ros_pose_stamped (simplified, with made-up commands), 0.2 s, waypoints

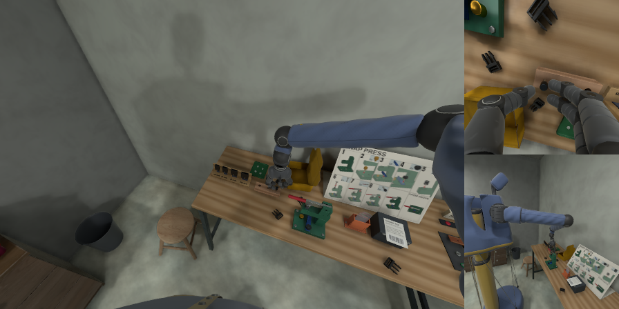R 748 -116 71, 12 -11 -99, 1 99 -11, 22, tips 0 -23 177, 15 21 178, -15 22 178. Base. Camera 139 11 877, 69 15 -70, 20 -98 0
pose: {position: {x: 0.7478, y: -0.1164, z: 0.0709}, orientation: {x: 0.003, y: 0.997, z: -0.054, w: 0.061}}
gripper: {position: 0.0223}
thumb: {thumb_x: 0.0000, thumb_y: -0.0233, thumb_z: 0.1766}
index: {index_x: 0.0152, index_y: 0.0214, index_z: 0.1781}
middle: {middle_x: -0.0152, middle_y: 0.0215, middle_z: 0.1781}
base: {forward: 0.0000, left: 0.0000, turn_left: 0.000}

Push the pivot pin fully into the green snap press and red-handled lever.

pose: {position: {x: 0.7478, y: -0.1167, z: 0.0651}, orientation: {x: 0.003, y: 0.997, z: -0.053, w: 0.061}}
gripper: {position: 0.0221}
thumb: {thumb_x: 0.0000, thumb_y: -0.0234, thumb_z: 0.1766}
index: {index_x: 0.0152, index_y: 0.0215, index_z: 0.1780}
middle: {middle_x: -0.0152, middle_y: 0.0210, middle_z: 0.1780}
